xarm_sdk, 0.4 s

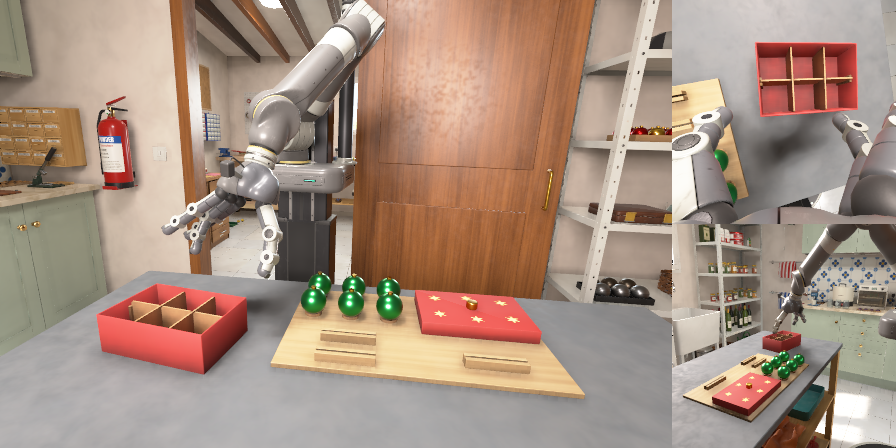R 636 73 152, 39 -18 -90, -17 -98 12, 131, tips 0 -79 176, 30 125 157, 0 75 178, -30 125 157. Camera 1202 390 370, -95 -20 -24, -21 98 3
arm.set_servo_cartesian([636.1, 73.3, 152.5, 172.4, -24.6, -6.7])
arm.set_gripper_position(732)
arm.move_thumb(0.0, -79.2, 176.0)
arm.move_index(30.3, 125.0, 156.7)
arm.move_middle(0.0, 75.2, 178.0)
arm.move_ring(-30.3, 124.9, 156.8)

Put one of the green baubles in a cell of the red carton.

arm.set_servo_cartesian([595.0, 142.2, 154.4, 174.1, -34.2, -16.4])
arm.set_gripper_position(571)
arm.move_thumb(0.0, -67.5, 176.3)
arm.move_index(30.3, 125.5, 156.3)
arm.move_middle(0.0, 55.7, 178.1)
arm.move_ring(-30.3, 125.2, 157.0)
